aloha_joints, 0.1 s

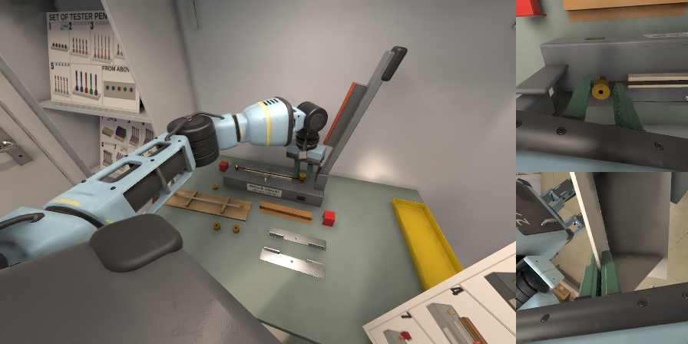R joints 154 65 -110 107 -40 107 -8, 353 -311 281, -41 28 -87, 72 -49 -50, 3. L joints 113 27 -86 63 89 -89 40, 638 205 92, 2 -5 -100, -6 100 -5, 30. Torso joints 424. Base. Head 37 39. Camera 173 51 484, 62 46 -63, 60 -80 0
[1.976, 0.466, -1.510, 1.107, 1.555, -1.554, 0.702, 0.27, 2.694, 1.140, -1.927, 1.865, -0.697, 1.867, -0.139, 0.02, 0.424, 0.000, 0.000, 0.000, 0.641, 0.681]

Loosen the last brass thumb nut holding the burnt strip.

[1.982, 0.461, -1.528, 1.101, 1.565, -1.549, 0.229, 0.27, 2.692, 1.139, -1.928, 1.862, -0.693, 1.868, -0.140, 0.00, 0.425, 0.000, 0.000, 0.000, 0.640, 0.680]
